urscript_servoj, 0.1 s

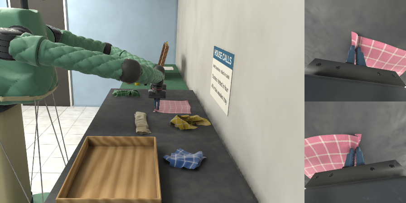R joints 79 1 -101 77 82 -76 -13, 752 253 864, 0 1 -100, -100 -1 0, 7. L joints 66 61 -83 97 76 -78 -53, 763 438 864, 0 0 -100, 100 0 0, 6. Torso joints 758. Base. Camera 720 -1458 1431, 0 96 -29, 100 0 2
servoj([1.3840, 0.0219, -1.7645, 1.3364, 1.4254, -1.3250, -0.2275]) # right
rq_move(239) # right
servoj([1.1534, 1.0605, -1.4404, 1.6915, 1.3338, -1.3622, -0.9256]) # left
rq_move(242) # left
set_torso([0.758])
set_base([0.000, 0.000, 0.0000])

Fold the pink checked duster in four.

servoj([1.3816, 0.0202, -1.7653, 1.3283, 1.4237, -1.3229, -0.2323]) # right
rq_move(237) # right
servoj([1.1517, 1.0571, -1.4411, 1.6849, 1.3324, -1.3587, -0.9280]) # left
rq_move(238) # left
set_base([0.000, 0.000, 0.0002])
